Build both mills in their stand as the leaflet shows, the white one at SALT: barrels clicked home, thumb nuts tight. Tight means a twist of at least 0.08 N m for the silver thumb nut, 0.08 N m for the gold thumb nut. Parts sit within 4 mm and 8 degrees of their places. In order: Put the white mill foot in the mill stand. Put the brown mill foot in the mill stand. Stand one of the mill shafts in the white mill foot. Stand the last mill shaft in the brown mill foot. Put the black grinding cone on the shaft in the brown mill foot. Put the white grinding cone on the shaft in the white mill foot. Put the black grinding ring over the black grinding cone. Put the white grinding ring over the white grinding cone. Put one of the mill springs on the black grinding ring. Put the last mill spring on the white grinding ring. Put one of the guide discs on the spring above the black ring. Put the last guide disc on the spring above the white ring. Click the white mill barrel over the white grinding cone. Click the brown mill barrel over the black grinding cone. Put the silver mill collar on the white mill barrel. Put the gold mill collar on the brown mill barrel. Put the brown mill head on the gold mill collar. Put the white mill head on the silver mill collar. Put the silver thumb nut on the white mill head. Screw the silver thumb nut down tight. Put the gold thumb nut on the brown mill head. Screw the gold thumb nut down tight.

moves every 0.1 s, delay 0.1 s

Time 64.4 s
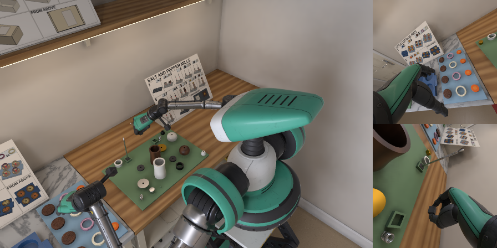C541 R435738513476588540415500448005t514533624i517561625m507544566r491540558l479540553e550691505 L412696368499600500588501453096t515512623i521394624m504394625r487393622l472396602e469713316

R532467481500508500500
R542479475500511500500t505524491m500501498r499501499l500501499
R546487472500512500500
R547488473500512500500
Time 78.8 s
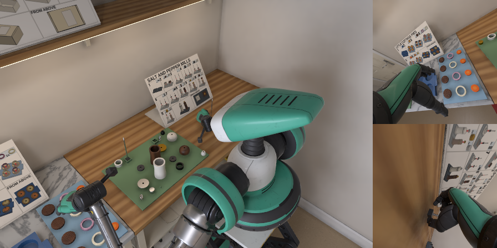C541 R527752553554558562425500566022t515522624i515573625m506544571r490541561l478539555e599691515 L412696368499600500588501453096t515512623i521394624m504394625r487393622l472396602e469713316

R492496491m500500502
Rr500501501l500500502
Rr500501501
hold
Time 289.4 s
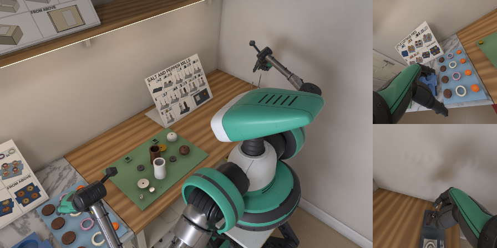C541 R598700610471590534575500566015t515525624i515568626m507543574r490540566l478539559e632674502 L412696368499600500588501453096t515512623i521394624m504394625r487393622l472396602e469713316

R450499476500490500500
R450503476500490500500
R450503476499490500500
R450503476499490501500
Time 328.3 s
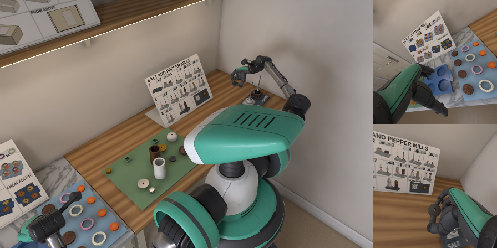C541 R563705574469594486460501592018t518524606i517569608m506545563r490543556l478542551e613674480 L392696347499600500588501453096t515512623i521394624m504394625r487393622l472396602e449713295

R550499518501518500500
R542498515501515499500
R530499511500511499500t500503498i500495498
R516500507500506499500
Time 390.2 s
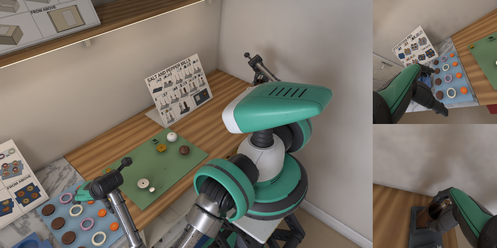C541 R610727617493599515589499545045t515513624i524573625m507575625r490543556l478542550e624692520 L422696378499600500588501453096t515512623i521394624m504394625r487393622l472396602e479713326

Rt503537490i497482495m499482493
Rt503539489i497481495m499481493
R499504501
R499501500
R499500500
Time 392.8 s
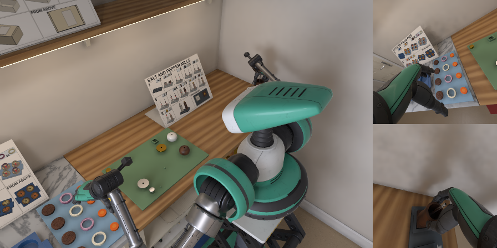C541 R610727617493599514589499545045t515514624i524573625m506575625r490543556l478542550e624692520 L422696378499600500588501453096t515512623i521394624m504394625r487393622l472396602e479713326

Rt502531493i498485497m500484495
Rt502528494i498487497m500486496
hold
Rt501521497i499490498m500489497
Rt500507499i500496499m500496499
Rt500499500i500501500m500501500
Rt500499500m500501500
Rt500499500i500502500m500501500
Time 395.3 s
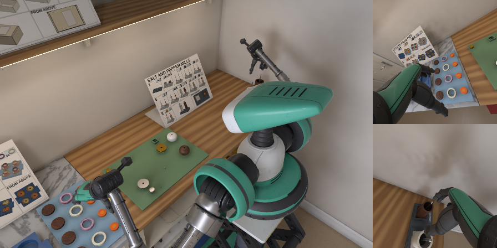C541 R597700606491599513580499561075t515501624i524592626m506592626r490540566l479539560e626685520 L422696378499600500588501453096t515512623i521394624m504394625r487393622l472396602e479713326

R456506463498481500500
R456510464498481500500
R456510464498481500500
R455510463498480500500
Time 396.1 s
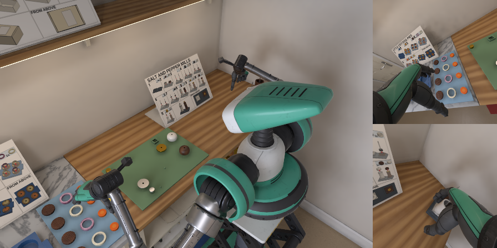C541 R561706575489599505536499593075t515501624i524592626m506592626r490540566l479539560e632687517 L422696378499600500588501453096t515512623i521394624m504394625r487393622l472396602e479713326

R456509463499481499500
R457510462499481499500
R457510462499481500500
R458510461499481500500
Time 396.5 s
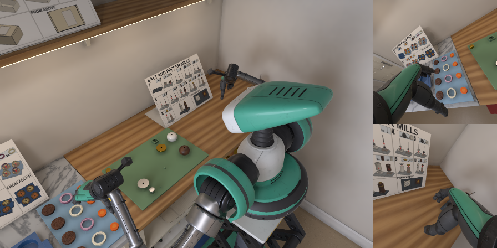C541 R543710559490600502509499600075t515501624i524592626m506592626r490540566l479539560e625692519 L422696378499600500588501453096t515512623i521394624m504394625r487393622l472396602e479713326

R459510461499481500500
R460510460500481499500
R460510460500481499500
R460510459500481499500
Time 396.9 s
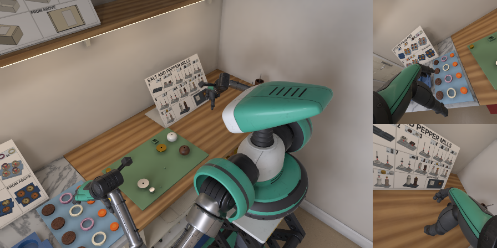C541 R525715542492600499481500598075t515501624i524592626m506592626r490540566l479539560e615699521 L422696378499600500588501453096t515512623i521394624m504394625r487393622l472396602e479713326

R461510458500481500500e472510501
R462510457500481500500
R463510458500481500500
R463510457500481499500
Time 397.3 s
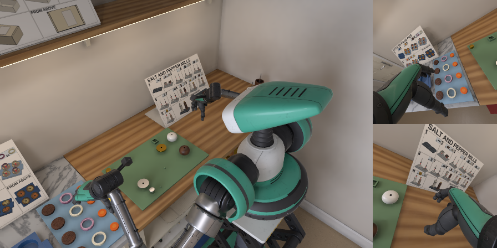C541 R509719524494600497455500589075t515501624i524592626m506592626r490540566l479539560e602704521 L422696378499600500588501453096t515512623i521394624m504394625r487393622l472396602e479713326

R464511456500481499500
R465511455500481500500
R466511455500481500500
R467511455501482500500e469505491
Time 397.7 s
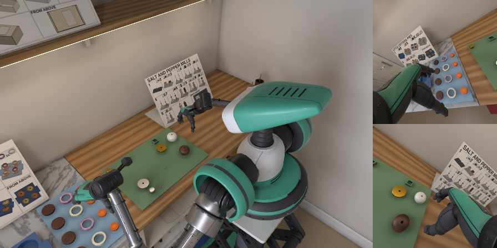C541 R494724506496600496432500573075t515501624i524592626m506592626r490540566l479539560e588709519 L422696378499600500588501453096t515512623i521394624m504394625r487393622l472396602e479713326

R467511454501482500500e469503490
R467511454500481500500
R467511454500481500500
R467511454500482500500
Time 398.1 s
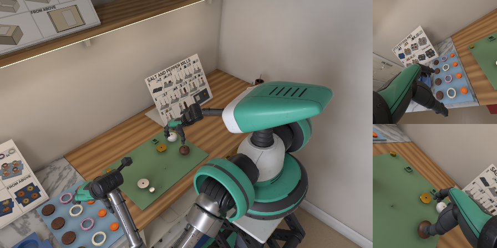C541 R480728486499600496415501552075t515501624i524592626m506592626r490540566l479539560e574710514 L422696378499600500588501453096t515512623i521394624m504394625r487393622l472396602e479713326

R467511454501482500500
R467511454501481501500
R467511454500481501500
R467511454500481501500e470496478
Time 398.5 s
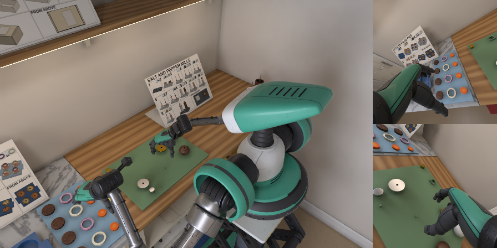C541 R466733467500600498404500528075t515501624i524592626m506592626r490540566l479539560e560712506 L422696378499600500588501453096t515512623i521394624m504394625r487393622l472396602e479713326

R467511454501482501500e470494477
R468511455501482501500
R469511457500482501500e472490475
R475508465500486501500e477484482
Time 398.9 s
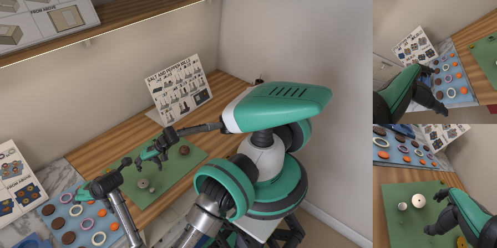C541 R453738447501600500400501501075t515501624i524592626m506592626r490540566l479539560e547710496 L422696378499600500588501453096t515512623i521394624m504394625r487393622l472396602e479713326

R483505476500491501500e484483490
R492502489500495501500
R497500498
hold
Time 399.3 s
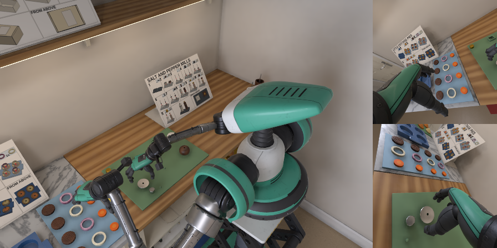C541 R446740438500600501401500488075t515501624i524592626m506592626r490540566l479539560e540704490 L422696378499600500588501453096t515512623i521394624m504394625r487393622l472396602e479713326

R500500501
hold
hold
R500508500t500503500i500498500m500497500e500497503
R500517501t500504500i500499500m500498499e500495504
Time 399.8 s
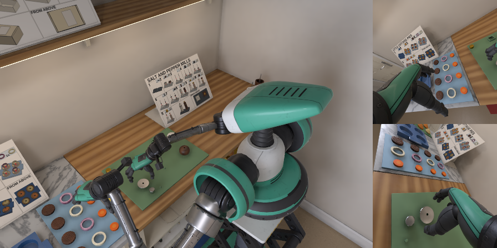C541 R446740438500600500401500488075t515501624i524592626m506592626r490540566l479539560e540704490 L422696378499600500588501453096t515512623i521394624m504394625r487393622l472396602e479713326

R500520501t501516500i500493500m500493499r500500498l500501498e500493505
R500517500499500500500t500503500i500497500m500498500r500499500l501500500e500493504
R500514500t500511500i500494500m500494500r500500499l500500499e500497502
R501511500t500495500i500501500m500501501r500500501l500500501
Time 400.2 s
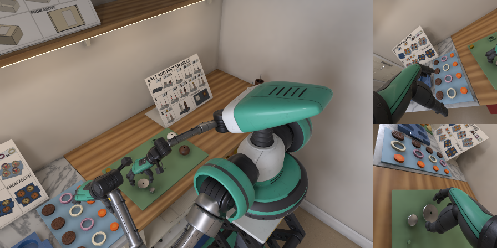C541 R446748439500600500401500488060t515512625i524587626m506586625r490540565l479539558e540701492 L422696378499600500588501453096t515512623i521394624m504394625r487393622l472396602e479713326

R501506500t500495500i500501500
Rm500503500
hold
Rm500502500
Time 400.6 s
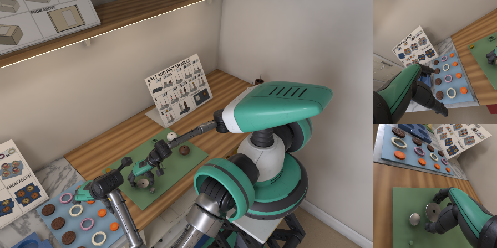C541 R446750439500600499401500488065t515507625i524587626m506586625r490540566l478539559e540702492 L422696378499600500588501453096t515512623i521394624m504394625r487393622l472396602e479713326

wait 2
Rt500505500i500496500m500495500
hold
Ri500496500m500495500
Rt500504500i500496500m500495500
Rt500504500i500495500m500495500
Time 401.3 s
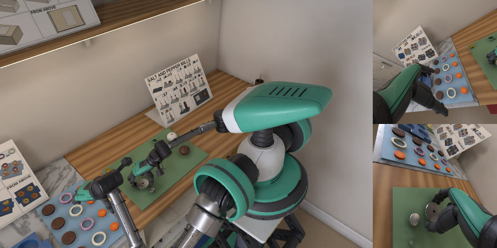C541 R446750439500600499401500488057t515511625i524583626m506583625r490540566l478539559e540702492 L422696378499600500588501453096t515512623i521394624m504394625r487393622l472396602e479713326

Rt500504500i500495500m500495500
Rt500504500i500495500m500495500
Rt500504500i500495500m500499500
Rt500499500i500495500m500501500
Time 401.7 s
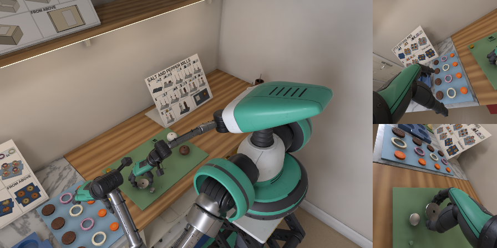C541 R446750439500600499401500488048t515514625i524577626m506578625r490540566l478539559e540702492 L422696378499600500588501453096t515512623i521394624m504394625r487393622l472396602e479713326

Rt500506499i500498499m500497499
R500499500t501516497i499493498m500492498r500500497l501500498
R500496500t502526495i499489498m500488497e498494501
R500490500t502526494i499487498m500488497r500500497l501500497e496487503
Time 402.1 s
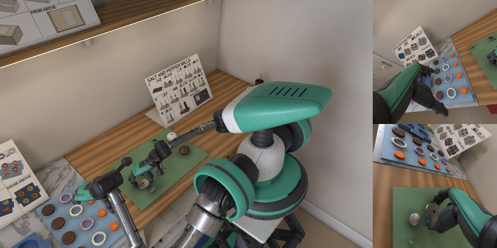C541 R446750439500600499401500489045t515516624i524576625m506577625r490540565l479539558e540702492 L422696378499600500588501453096t515512623i521394624m504394625r487393622l472396602e479713326

R500486500t502526494i499486498m500486497r500500497e496484504
R500482500r500500497l501500498
R500478501r500500497l500500498
R500481500r500500497l500500498
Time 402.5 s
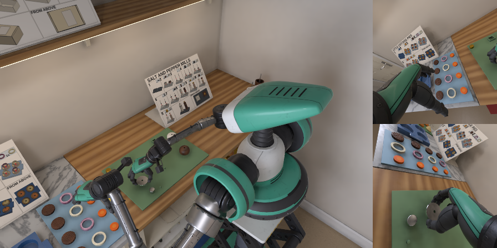C541 R446744439500600499401500489043t516517624i524575625m506576625r490540561l479539555e539697493 L422696378499600500588501453096t515512623i521394624m504394625r487393622l472396602e479713326

R500490500
R500497500r500501497l500501498
hold
hold
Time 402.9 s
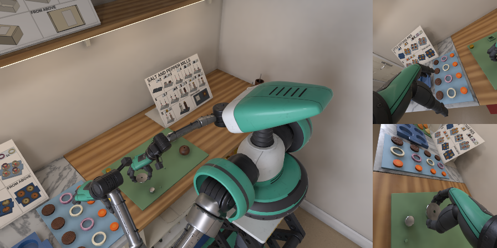C541 R446740439500600499401500488043t516517624i525575625m506576625r490540558l479540553e538695494 L422696378499600500588501453096t515512623i521394624m504394625r487393622l472396602e479713326

R507497510r499501499l500501499
R515494521500501500500
R523491533
R529490540500501500500r500502499l500501499e530495534
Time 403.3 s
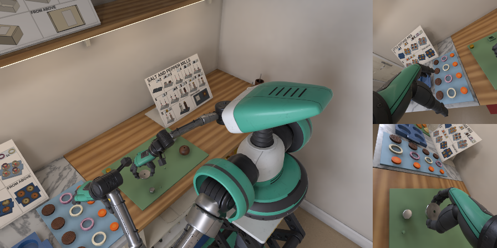C541 R450739444500600500401500489043t516517624i525575625m506576625r490541557l478541552e541695498 L422696378499600500588501453096t515512623i521394624m504394625r487393622l472396602e479713326

R532489545e535493535
R532488546501501499500e538493533
R532488545e539494529
R532488545500502499500e541494526
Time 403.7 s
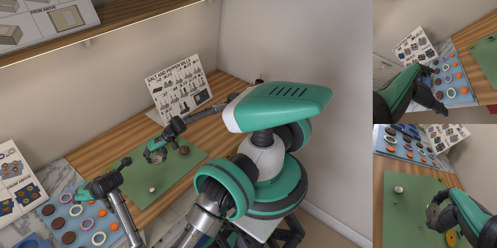C541 R463734463500600500400500491043t516517624i525575625m506576625r490543556l478542551e556693512 L422696378499600500588501453096t515512623i521394624m504394625r487393622l472396602e479713326

R531487546e543493523
R532488546e544493519
R532488546500501499500e544492516
R532488546e545491513
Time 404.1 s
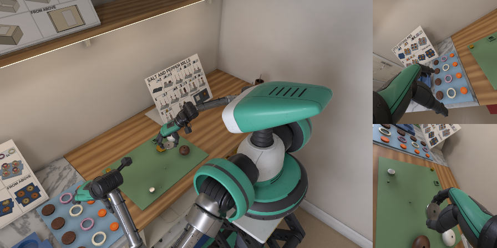C541 R476730482500600500400500493043t516517624i525575625m506576625r490543556l478542551e574690522 L422696378499600500588501453096t515512623i521394624m504394625r487393622l472396602e479713326

R532488545501501500500
R533488545501501500500
R534489544500502499500
R535489544
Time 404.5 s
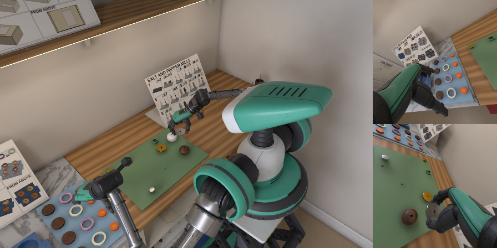C541 R490725501499600501400499494043t516517624i524574625m506576625r490543556l478542551e593687526 L422696378499600500588501453096t515512623i521394624m504394625r487393622l472396602e479713326

R535489543500501499500
R536489542500501500500
R536489542
R537489541500501499500
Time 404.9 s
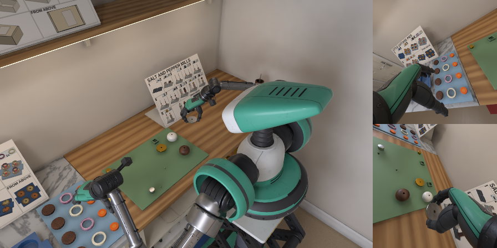C541 R505720519499600501400499496043t516517624i524574625m506576625r490543556l478542551e611684525 L422696378499600500588501453096t515512623i521394624m504394625r487393622l472396602e479713326

R538489541501502499500e532488491
R538489540
R539489539500501500500
R540490538500501500500
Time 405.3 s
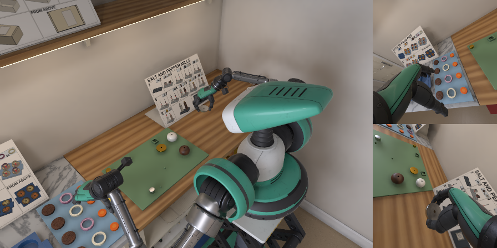C541 R521716536499600502400500498043t516517624i524574625m506576625r490543556l478542551e625680521 L422696378499600500588501453096t515512623i521394624m504394625r487393622l472396602e479713326

R541490538500502500500
R541490537
R541490537500501499500
R542491536500501499500
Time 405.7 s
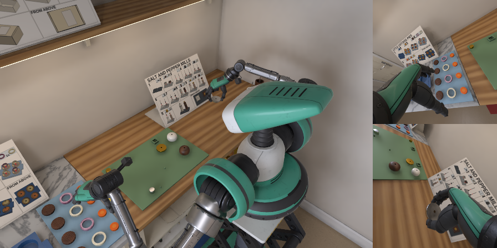C541 R538712552499600502400499500043t516517624i524574625m506576625r490543556l478542551e635677517 L422696378499600500588501453096t515512623i521394624m504394625r487393622l472396602e479713326

R543491535
R543491535500502500500
R543490535
R543490535
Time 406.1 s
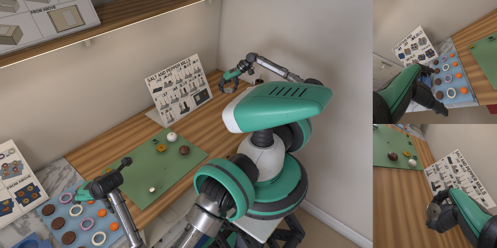C541 R553708565499600502400499502043t516517624i524574625m506576625r490543556l478542551e640675513 L422696378499600500588501453096t515512623i521394624m504394625r487393622l472396602e479713326

R543491535501501499500
R543491535
R543491534501502500500t501525494m500486495
R542490534
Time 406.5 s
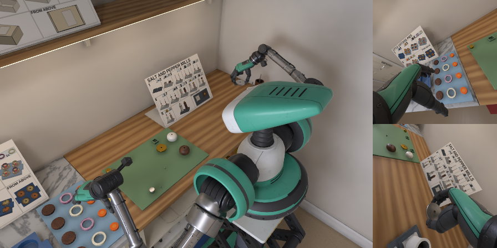C541 R574704582499600502400499503043t516517624i524574625m506576625r490543556l478542551e640675513 L422696378499600500588501453096t515512623i521394624m504394625r487393622l472396602e479713326

R542491535
R539494532500501499500e476497515
R527505522
R514512512
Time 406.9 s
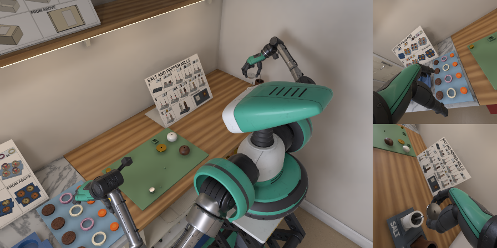C541 R591701596498600503400498506043t516517624i524574625m507576625r490543556l478542551e632675518 L422696378499600500588501453096t515512623i521394624m504394625r487393622l472396602e479713326

R505511505
R502503501
hold
hold
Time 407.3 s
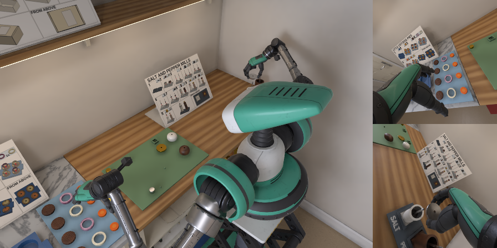C541 R593705598499600503400499505043t516517624i524574625m507576625r490543556l478542551e630675519 L422696378499600500588501453096t515512623i521394624m504394625r487393622l472396602e479713326

R500500500
hold
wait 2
R499500494
R498502488
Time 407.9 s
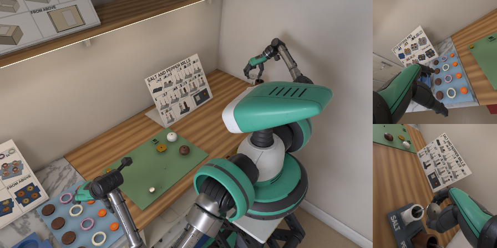C541 R593705598499600503400499506043t516517624i524574625m507576625r490543556l478542551e630675519 L422696378499600500588501453096t515512623i521394624m504394625r487393622l472396602e479713326

R498502485499501500500
R499502486
R499503491
R500505497
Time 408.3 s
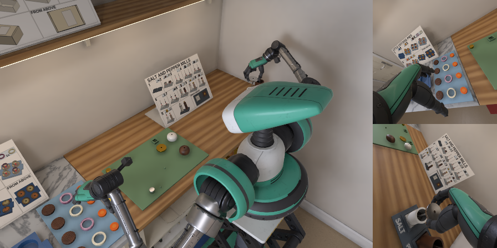C541 R593706592500600502400500506043t516517624i524574625m507576625r490543556l478542551e637675515 L422696378499600500588501453096t515512623i521394624m504394625r487393622l472396602e479713326

R500506500500500501500
R500508500
R500511500
R500514500
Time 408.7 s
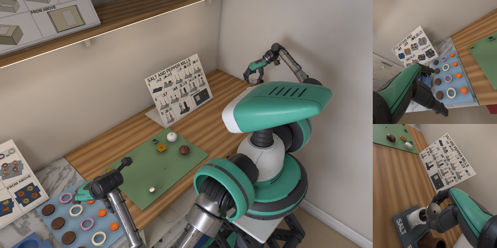C541 R593709592499600502400499506043t516517624i524574625m507576625r490543556l478542551e639675514 L422696378499600500588501453096t515512623i521394624m504394625r487393622l472396602e479713326

R500516499500500497500
R500517500499500494500
R499517500499500492500
R499516499500499492500
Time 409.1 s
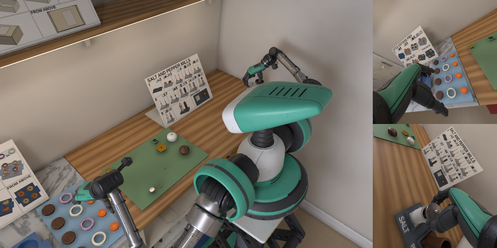C541 R593716592504600501400504506043t516517624i524574625m507576625r490543556l478542551e639676514 L422696378499600500588501453096t515512623i521394624m504394625r487393622l472396602e479713326

R499512499
R499507499
R497503500
R497502500
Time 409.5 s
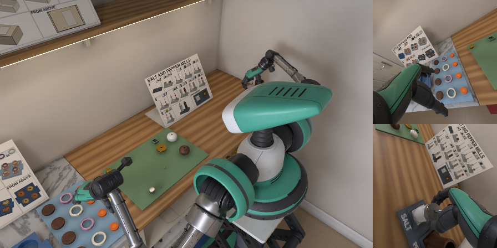C541 R592721592510599502401510506043t516517624i524574625m507576625r490543556l478542551e638677515 L422696378499600500588501453096t515512623i521394624m504394625r487393622l472396602e479713326

R498502500500500503500
R501502500500500507500
R504503500500500508500
R504503500501500507500
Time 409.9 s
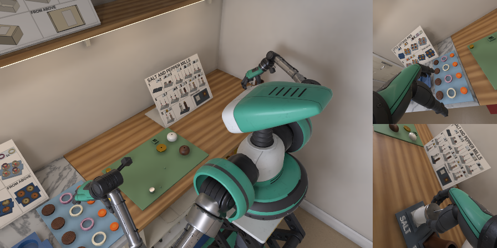C541 R592722592504600502400504506043t516517624i524574625m507576625r490543556l478542551e638677514 L422696378499600500588501453096t515512623i521394624m504394625r487393622l472396602e479713326

hold
R501502500
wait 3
Rt501513498i498494499m500493498
Rt500499500i500499500m500499500
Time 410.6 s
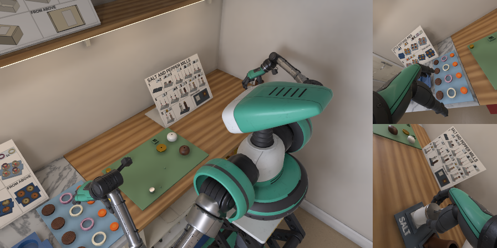C541 R592722591499600503400499506043t516517624i524574625m507576625r490543556l478542551e640677513 L422696378499600500588501453096t515512623i521394624m504394625r487393622l472396602e479713326

Ri500501500m500501500
Rt500499500i500502500m500502500
Rt500499500i500502500m500502500
Rt500498500i500503500m500503500
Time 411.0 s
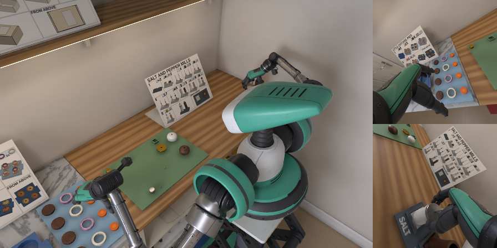C541 R592723592499600503400499506048t516514624i524576625m507578625r490543556l478542551e640677513 L422696378499600500588501453096t515512623i521394624m504394625r487393622l472396602e479713326

Rt500493500i500510500m500509500r500499504l501498502
Rt500491500i500511500m500510500l500499503
Rt500494500m500506500r500498507l501498506
Ri499503500m500501500r500500504l500499504
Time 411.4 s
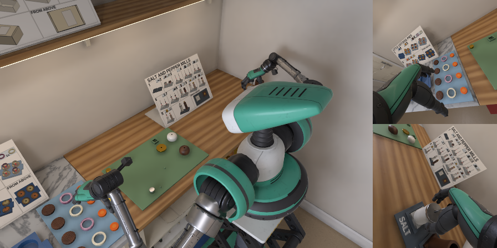C541 R592723592499600502400499506065t516506624i524586625m507588625r490542559l478541553e640677513 L422696378499600500588501453096t515512623i521394624m504394625r487393622l472396602e479713326

Ri499500500r500501503
Rt499501500r500500502l500500502
R500494500
R499483500
R490477495500501501500r500499501l501500501
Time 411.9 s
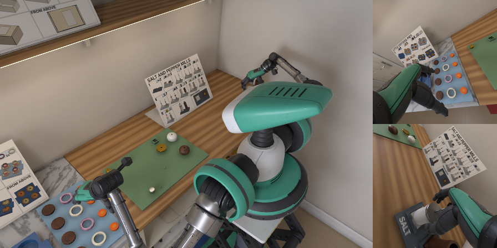C541 R592722592499600502400499505066t515506624i524587625m507588625r490541564l478540558e640677513 L422696378499600500588501453096t515512623i521394624m504394625r487393622l472396602e479713326

R473479487
R460485480499502500500r500499501
R453491477l500499501
R450495477500502500500r500500501
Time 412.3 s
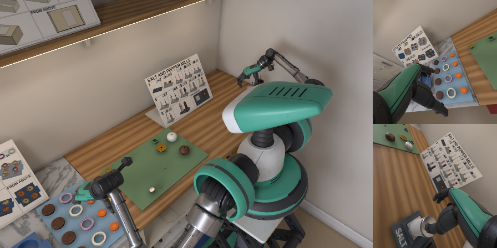C541 R583714587499600502400499507066t515506624i523587625m507587625r490540565l479540559e641676512 L422696378499600500588501453096t515512623i521394624m504394625r487393622l472396602e479713326

R450497477
R450498476500502500500
R450498474
R451499474500502500500
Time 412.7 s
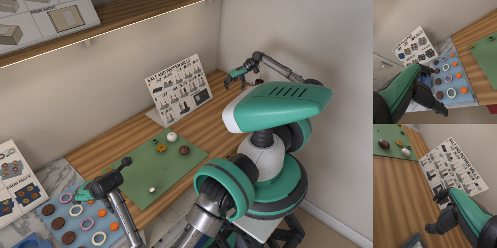C541 R562712577500600502400500510066t515506624i523587625m507587625r490540566l479539560e639676514 L422696378499600500588501453096t515512623i521394624m504394625r487393622l472396602e479713326

R452500473
R452501473499502501500e484502510
R452503472
R453504470500501500500
